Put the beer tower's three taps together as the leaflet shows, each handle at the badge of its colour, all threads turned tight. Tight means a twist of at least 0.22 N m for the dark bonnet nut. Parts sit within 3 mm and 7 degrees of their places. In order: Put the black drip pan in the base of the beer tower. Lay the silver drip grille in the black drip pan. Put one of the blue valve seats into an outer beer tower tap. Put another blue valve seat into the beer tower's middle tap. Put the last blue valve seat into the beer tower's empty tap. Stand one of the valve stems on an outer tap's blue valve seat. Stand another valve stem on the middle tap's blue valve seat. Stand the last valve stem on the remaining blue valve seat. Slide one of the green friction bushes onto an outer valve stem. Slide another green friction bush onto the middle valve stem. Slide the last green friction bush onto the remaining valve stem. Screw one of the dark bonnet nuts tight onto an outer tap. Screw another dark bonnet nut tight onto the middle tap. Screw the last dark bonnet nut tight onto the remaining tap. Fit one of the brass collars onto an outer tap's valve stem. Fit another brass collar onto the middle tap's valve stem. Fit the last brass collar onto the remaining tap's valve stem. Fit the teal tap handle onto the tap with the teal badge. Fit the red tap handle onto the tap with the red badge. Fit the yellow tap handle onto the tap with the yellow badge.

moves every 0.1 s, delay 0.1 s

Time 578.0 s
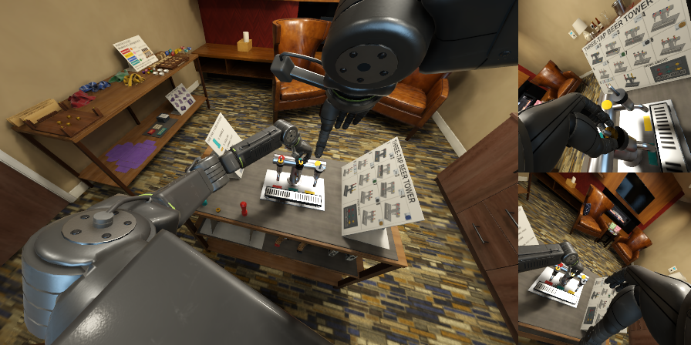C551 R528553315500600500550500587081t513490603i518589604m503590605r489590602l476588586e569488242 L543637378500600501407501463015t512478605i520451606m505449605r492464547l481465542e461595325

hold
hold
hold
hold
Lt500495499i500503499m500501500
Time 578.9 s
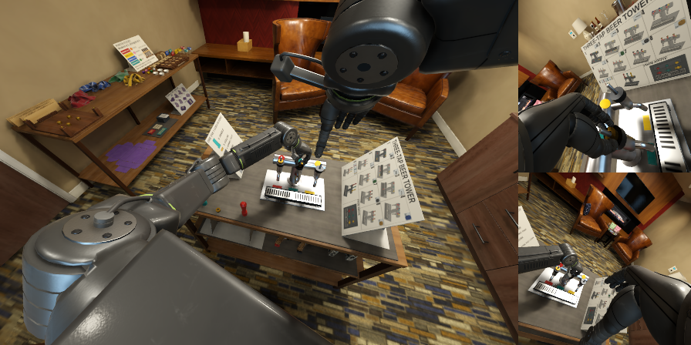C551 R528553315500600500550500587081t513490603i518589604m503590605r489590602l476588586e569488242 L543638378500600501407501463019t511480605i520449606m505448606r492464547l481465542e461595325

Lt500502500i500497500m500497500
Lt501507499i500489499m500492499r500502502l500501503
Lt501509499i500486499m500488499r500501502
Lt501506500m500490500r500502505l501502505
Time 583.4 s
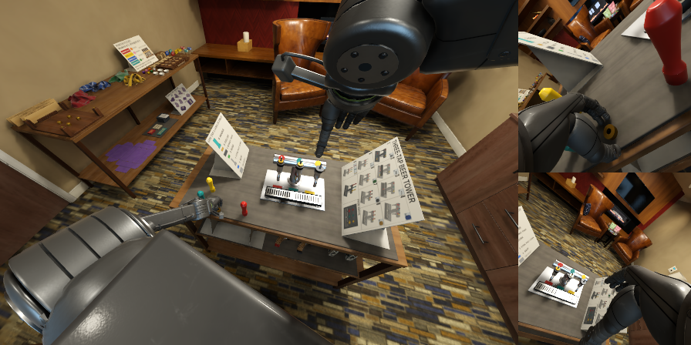C551 R529553315500600500550500587081t513490603i518589604m503590605r489590602l476588586e570489242 L448690350500600500486500401040t512487604i520435606m505434605r492466556l482467550e400604283

hold
hold
Lt500495500i500506500m500505500
hold
Lt500495500i500506500m500505500
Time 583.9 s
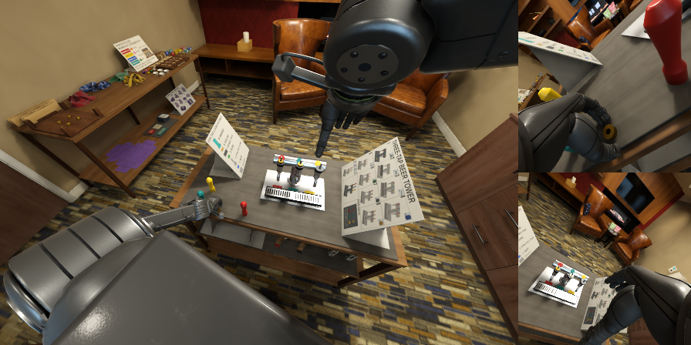C551 R529553315500600500550500587081t513490603i518589604m503590605r489590602l476588586e570489242 L448690350500600500486500401034t512484604i520438606m505438605r492466556l482467550e400604283

Lt500496500i500506500m500505500
Lt500496500i500507500m500505500
Lt500496500i500507499m501505500
Lt500496500i500508499m501505500
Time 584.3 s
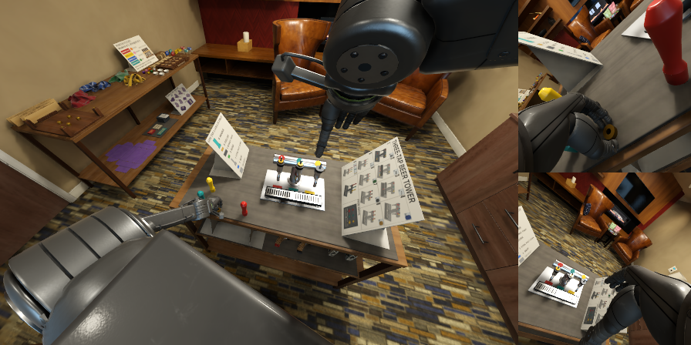C551 R529553315500600500550500587081t513490603i518589604m503590605r489590602l476588586e570489242 L448690350500600500486500401023t512479604i520444606m505444605r492466556l482467550e400604283

Lt500496500i500507500m500505500
Lt500496500m500505500
Lt500501500i499499500m500506500
Lt501496499i499503499m500502499
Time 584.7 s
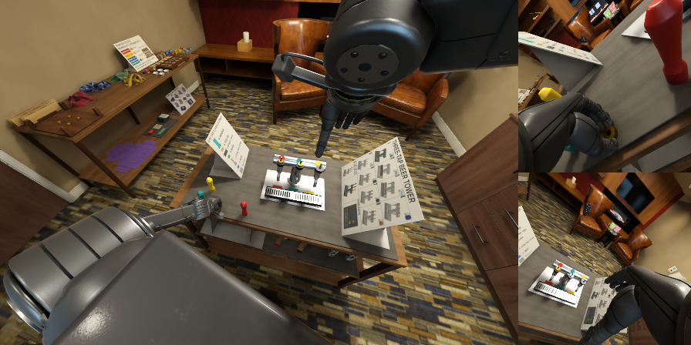C551 R529553315500600500550500587081t513490603i518589604m503590605r489590602l476588586e570489242 L448690350500600500486500401018t512479605i520448606m506448606r492466556l482467550e400604283

Lt501490498i499505498m500503498r500500498l500500498
L501493499500501499500t501488497i499506498e496493504
L501481499i499506498m499504498r500500497l501500498e490485507
L505465500500503500500l501499498e485476512
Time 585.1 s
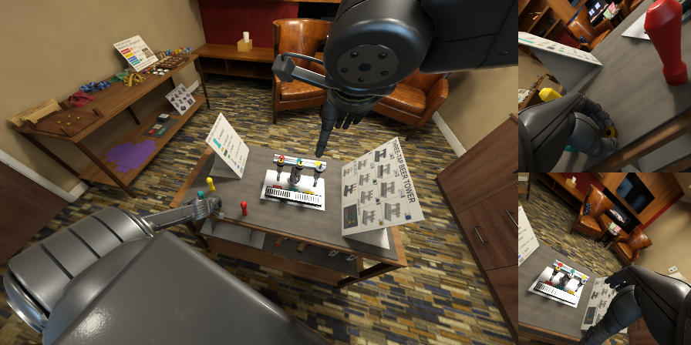C551 R529553315500600500550500587081t513490603i518589604m503590605r489590602l476588586e570489242 L448687350500600500486500401016t513477604i520449605m505448605r492466553l482467548e398601284

L513451501500506500500m500505498r500500498e483469517
L524444504500510500500m500505498r500500498l500500498e487467523
L536443506500512500500
L545446508500514500500r500500498l500500498
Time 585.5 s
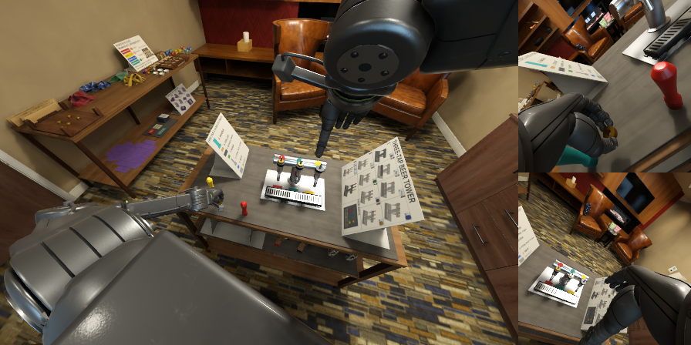C551 R529553315500600500550500587081t513490603i518589604m503590605r489590602l476588586e570489242 L456669351500600500476500403016t513477604i520449605m505448605r492466551l482467546e394591291

L551450509500515500500
L555455510500516500500r500500498l500500498
L558459510500517499500
L560462511500518499500
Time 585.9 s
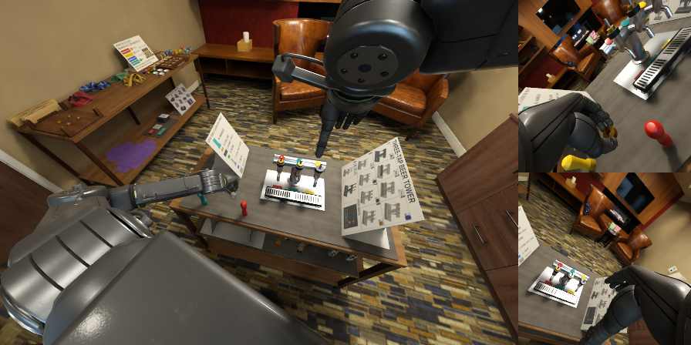C551 R529553315500600500550500587081t513490603i518589604m503590605r489590602l476588586e570489242 L474653355500600500458500409016t513477604i520449605m505448605r492466549l482466544e399591300

L562464511500518499500r500499499l500499499
L563466511500518500500
L564468511500518500500
L564470511500519499500
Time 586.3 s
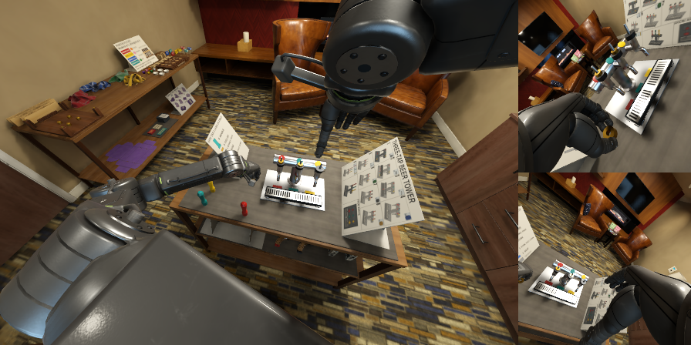C551 R529553315500600500550500587081t513490603i518589604m503590605r489590602l476588586e570488242 L497641359499600500438500421016t513477604i520449605m505448605r492465548l482466543e414598310

L565472512501518499500t500490498r499499499l500499500
L565474512501518499500
L566476512501517499500
L566477511500517499500
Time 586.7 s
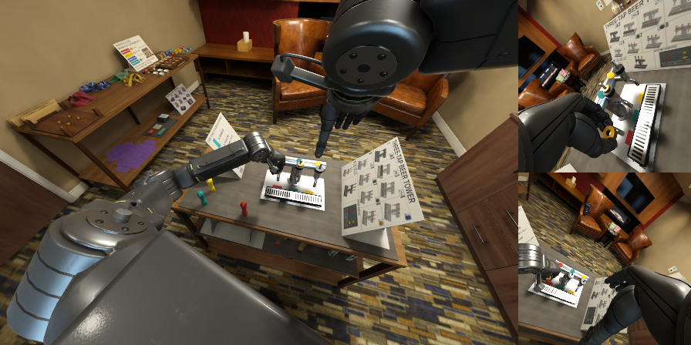C551 R529553315500600500550500587081t513490603i518589604m503590605r489590602l476588586e569488242 L520632364500600500422500437016t511477605i520449605m505448605r491464547l482465543e434599320

L567479511500516499500
L567481512500515499500
L568483512501513499500
L564488511501511500500
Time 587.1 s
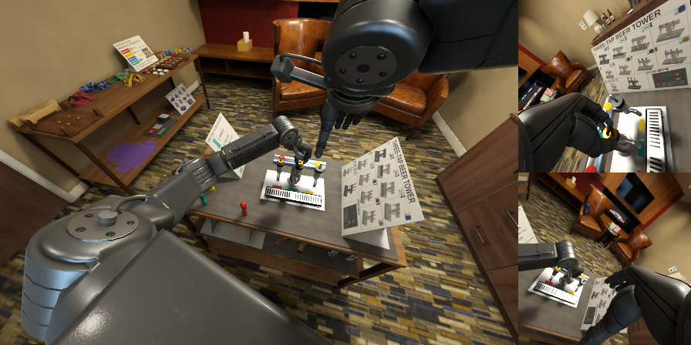C551 R528553315500600500550500587081t513490603i518589604m503590605r489590602l476588586e569488242 L545625369500600499411500454016t511477605i520449605m505448605r491464547l482465543e458594326

L558494510501509500500
L543504507501507499500t503490497
L525514503
L509517501
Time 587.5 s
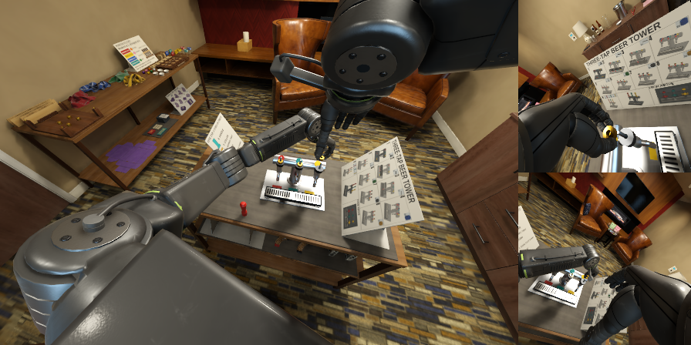C551 R528553315500600500550500587081t513490603i518589604m503590605r489590602l476588586e568488242 L561625372500600499407500463016t512477604i520449605m505448605r491464547l482465543e476588325

L501512500
hold
hold
hold
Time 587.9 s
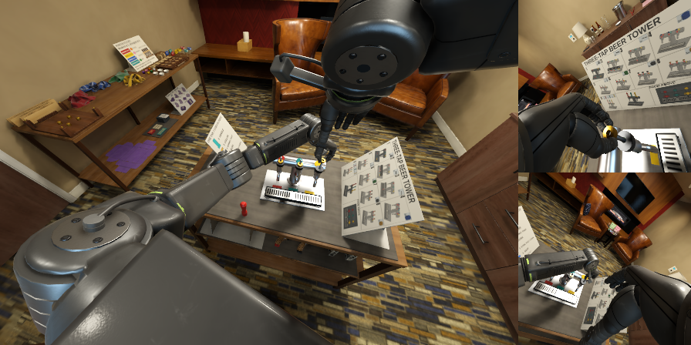C551 R528553315500600500550500587081t513490603i518589604m503590605r489590602l476588586e569488242 L562628372501600500407501463016t513477604i520449605m505448605r491464547l482465543e478589324

hold
hold
hold
L499500499500500501500
L500501500
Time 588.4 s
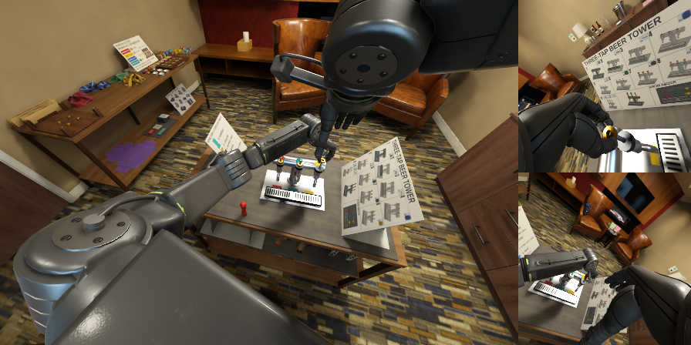C551 R528553315500600500550500587081t513490603i518589604m503590605r489590602l476588586e569488242 L562628372501600500407501463016t513477604i520449605m505448605r491464547l482465543e478589324

L501503500
L501504500t500490498
L500505499
L500506498
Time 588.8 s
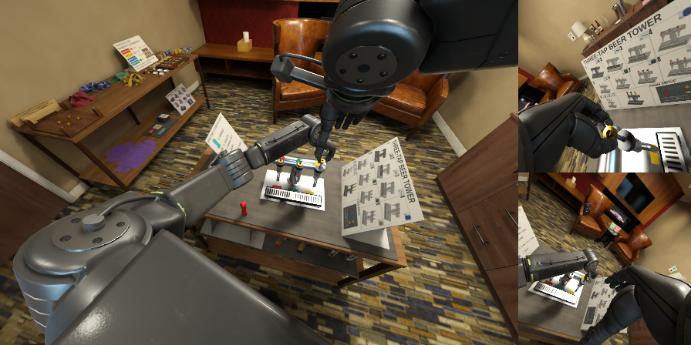C551 R528553315500600500550500587081t513490603i518589604m503590605r489590602l476588586e569488242 L562630373500600500407500463016t512477604i520449605m505448605r491464547l482465543e479588324

L500506498
L500506498
L499506498
L499506498
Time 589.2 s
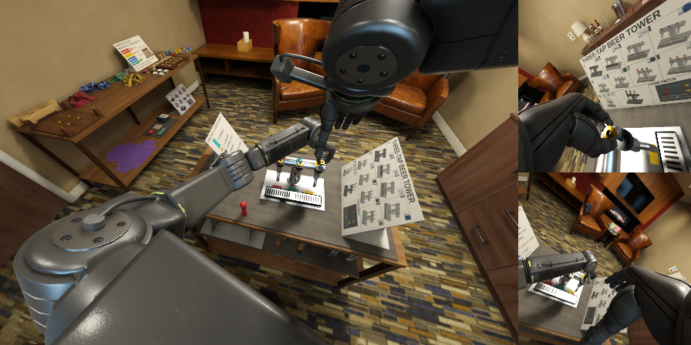C551 R528553315500600500550500587081t513490603i518589604m503590605r489590602l476588586e569488242 L563632373500600500407500463016t512477605i520449605m505448605r491464547l482465543e479589323

L499506499
L499506499
L500506499
L500506498
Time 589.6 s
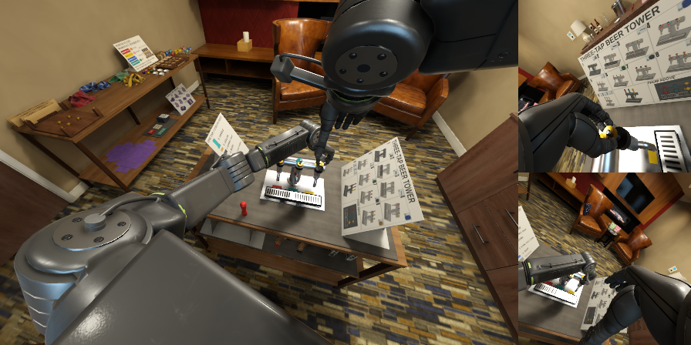C551 R528553315500600500550500587081t513490603i518589604m503590605r489590602l476588586e569488242 L563635373500600500407500463016t512477605i520449605m505448605r491464547l482465543e480590323

L499505498
L499505498t502490497
L499505499
L500506499
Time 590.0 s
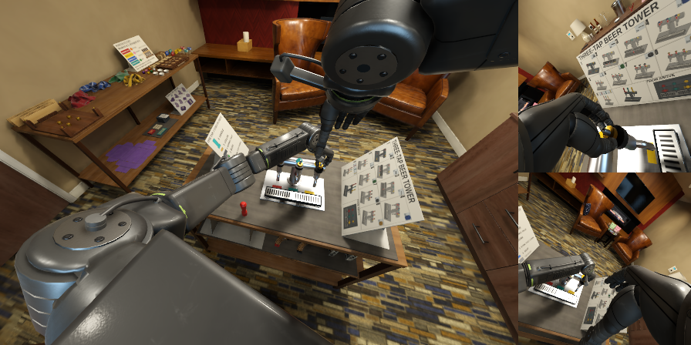C551 R528553315500600500550500587081t513490603i518589604m503590605r489590602l476588586e569488242 L562637373500600500407500463015t512477604i520449605m505448605r491464547l482465543e480591322

L500504498
L500502498
hold
hold
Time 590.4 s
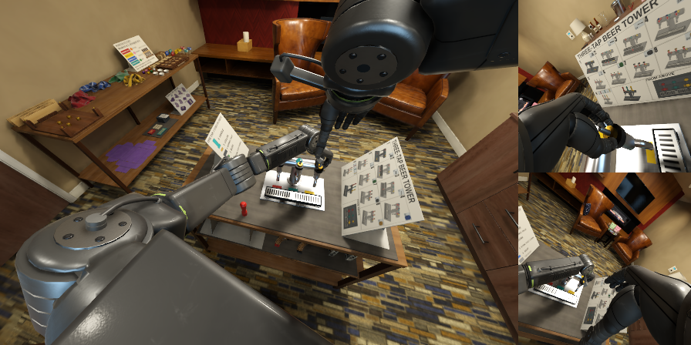C551 R528553315500600500550500587081t513490603i518589604m503590605r489590602l476588586e569488242 L563639373500600500407500463015t512477604i520449605m505448605r491464547l482465543e480591322

L499499498
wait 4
Lt501495499i499503499m500502499
Lt500501500i500501500m500501500
Li500499500m500499500
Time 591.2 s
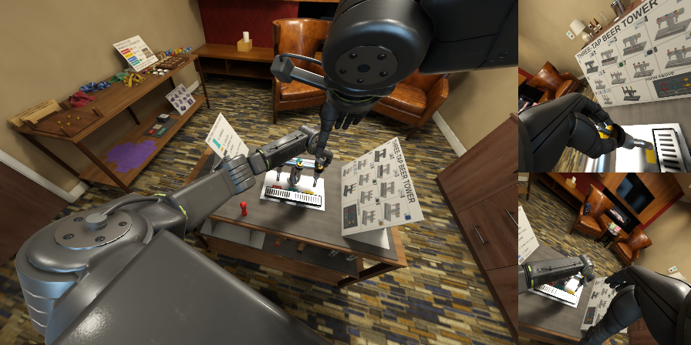C551 R528553315500600500550500587081t513490603i518589604m503590605r489590602l476588586e569488242 L563639373500600500407500463017t512478604i520449606m505448605r491464547l482465543e480591322

Lt500501500i500498500m500498500
Lt500502500i500497500m500497500
Lt500503500i500497500m500497500
Lt500508500i500490500m500491500r500500501l500502502
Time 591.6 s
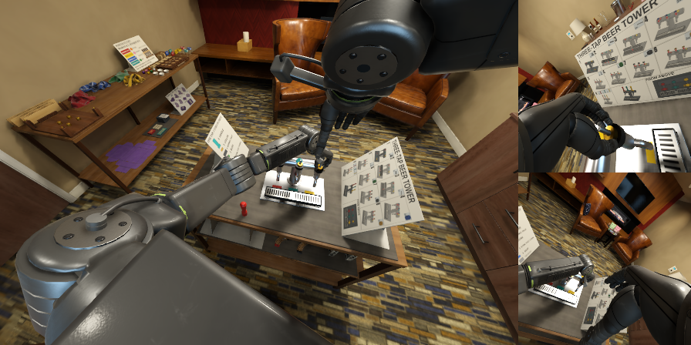C551 R528553315500600500550500587081t513490603i518589604m503590605r489590602l476588586e569488242 L563639373500600500407500463022t512480604i520446606m505445605r491464547l482465543e480591322

Lt501512500i500485500m500486500r500501505l500501502
Lt501511500i500486500m500487500l501502504
Lt501506500r500501502l501500503
Lr500500502l500500502
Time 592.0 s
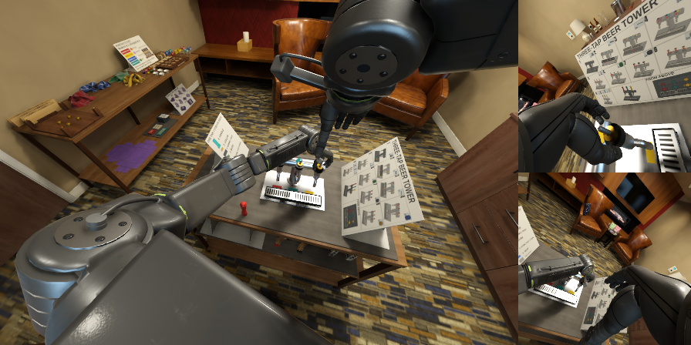C551 R528553315500600500550500587081t513490603i518589604m503590605r489590602l476588586e569488242 L563639373500600500407500463049t513492604i520430606m505431606r491466552l482467547e480591322

Ll500500501
Ll500500501
Lr500500502l500500501
L500491499l500500501
L500478499l500500501
L495469498r500500501
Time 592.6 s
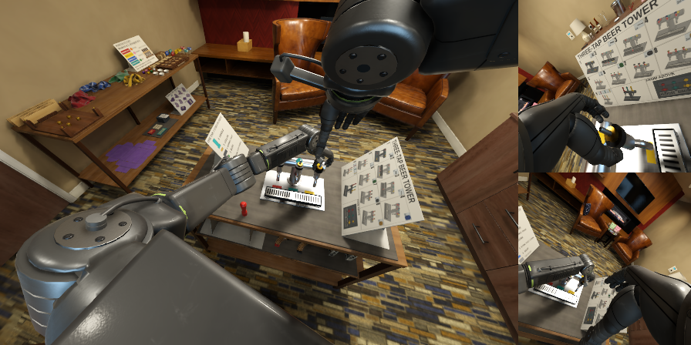C551 R528553315500600500550500587081t513490603i518589604m503590605r489590602l476588586e569488242 L563636373500600500407500463050t513492604i520430606m505430605r491466554l481467549e480590323

L488467497500501500500l501500501
L471473496500502500500r500501501
L451483494500504500500e449507510
L433492492499506500500l500501501
